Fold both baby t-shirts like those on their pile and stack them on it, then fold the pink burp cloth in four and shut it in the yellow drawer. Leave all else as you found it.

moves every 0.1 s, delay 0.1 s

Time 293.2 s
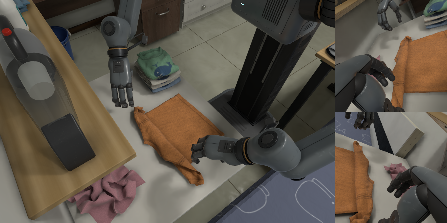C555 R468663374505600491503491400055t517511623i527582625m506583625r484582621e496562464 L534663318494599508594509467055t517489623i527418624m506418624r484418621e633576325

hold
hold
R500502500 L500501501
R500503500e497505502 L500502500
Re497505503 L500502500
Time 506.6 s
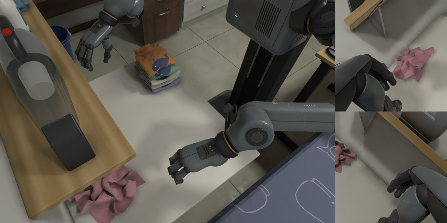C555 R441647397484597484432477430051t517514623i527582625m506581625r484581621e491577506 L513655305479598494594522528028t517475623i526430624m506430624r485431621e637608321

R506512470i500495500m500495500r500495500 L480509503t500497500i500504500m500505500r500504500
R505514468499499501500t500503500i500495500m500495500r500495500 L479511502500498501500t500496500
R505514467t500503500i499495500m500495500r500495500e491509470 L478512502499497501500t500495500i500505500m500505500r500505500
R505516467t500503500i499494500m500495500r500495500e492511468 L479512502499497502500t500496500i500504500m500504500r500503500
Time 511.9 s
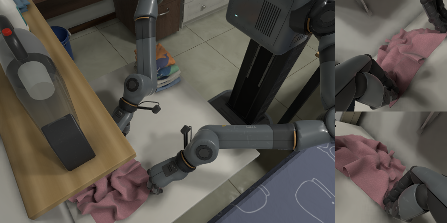C555 R459689343488598486436482426000t516543623i524551625m506549625r487548621e490608450 L494688306483598492590518540000t515456623i524448625m506448624r487453621e614633325

R516501510e496496511 L517501502
R517501510 L517502503
R517501510 L518502504
R518501510 L519502504501500500500
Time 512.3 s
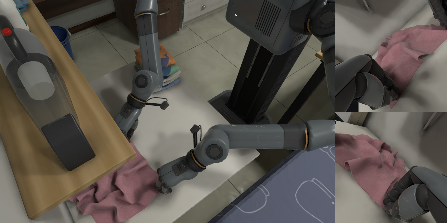C555 R466689347488598487436482425000t516543622i524551625m506549625r487548621e488606453 L502688307484598492590518539000t516456623i524448625m506448624r487453621e621632325

R517501510 L518501505
R518501510 L518501505
R518501511e497498506 L518502506
R518501512500501500500e498495505 L518501506
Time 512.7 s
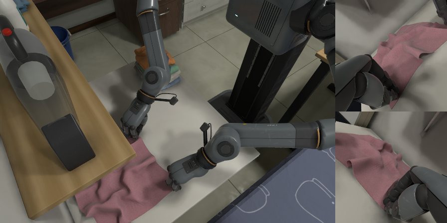C555 R474689351488598487436482425000t516543623i524551625m506549625r487548621e486606457 L509688309483598493590518539000t516456623i524448625m506448624r487453621e629630324

R518501511e498499506 L518501506
R518501510e498501505 L518502506
R518501511e499500505 L517501507
R517501511500501500500 L516501507
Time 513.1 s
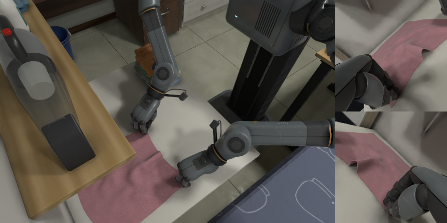C555 R482689356488598486435482426000t516543622i524551625m506549625r487548621e485606460 L517688311483598493590518539000t515456623i524448625m506448624r487453621e636629325

R517501510 L515502507
R516501509 L514501507
R515501509501501500500 L514501507
R514501508 L513501507
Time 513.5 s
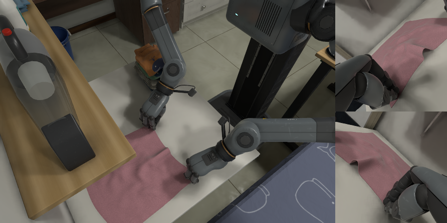C555 R489689360488598486435482427000t516543623i524551625m506549625r487548621e485606462 L523688314483598493590518539000t515456623i524448625m506448624r487453621e642626326

R514501508e499498501 L512501507
R510501506500501499500 L508501505e506496500
R504501503 L504501503
hold
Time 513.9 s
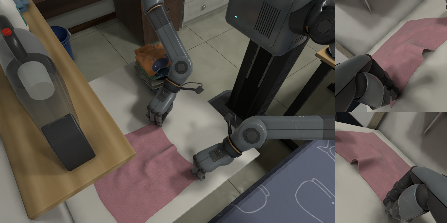C555 R495689364488598487434482427000t516543622i524551625m506549625r487548621e485605463 L528688317483598493590518539000t515456623i524448625m506448624r487453621e646624327

hold
hold
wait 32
B495500500
B482500500
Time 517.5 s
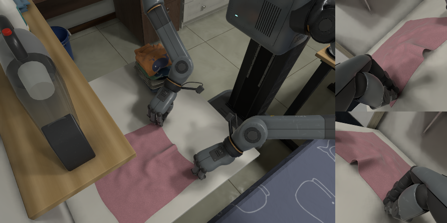C555 R495689364488598487433482428000t516543622i524551625m506549624r487548621e485605463 L528688317484598493590518539000t515456623i524448625m506448624r487453621e646623327

B467500500
B460500501
B464500501
L499501499 B476500501
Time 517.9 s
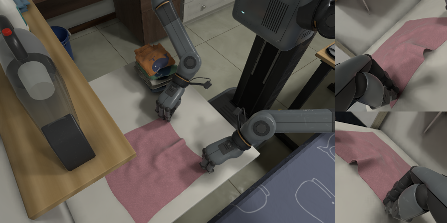C555 R504689371488598487433482428000t516543622i524551625m506549625r487548621e494605469 L538688324484598493590518539000t515455622i524448625m506448624r487453621e656623333

hold
hold
R498501499
Rt502510496i499492497m500498498r500504500
